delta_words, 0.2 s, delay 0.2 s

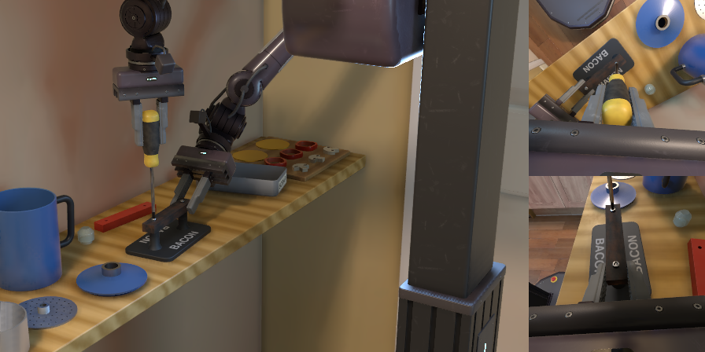R -146 597 1520, -35 56 -75, -91 0 42, 25. L -191 436 1424, 0 100 0, -93 0 -36, 28. Base. Camera 1500, 0 33 94, 100 -1 0

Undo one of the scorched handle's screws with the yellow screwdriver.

R left 1 tipaway 0 close 24 L right 1 up 5 cw 26 close 28 B500500500
